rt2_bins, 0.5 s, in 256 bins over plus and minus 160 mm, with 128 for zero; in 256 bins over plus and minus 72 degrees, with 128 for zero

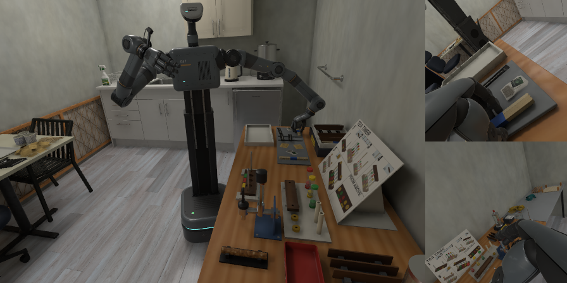R 512 -101 547, -6 83 -55, 100 6 -2, 96, tips 17 -13 122, 29 106 123, 6 107 125, -18 107 121. L 121 661 24, 0 0 -100, 29 96 0, 22, tips 17 -27 124, 25 -66 125, 6 -65 125, -13 -40 67. Base. Camera 1582 -60 662, -91 8 -41, 11 99 -6

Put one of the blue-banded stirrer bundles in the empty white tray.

0 128 128 128 128 128 128 0 128 128 128 128 128 128 128 128 128 128 128 128 129 125 129 128 128 128 226 128 125 128 128 131 128 128 130 128 128 128 128 128 128 128
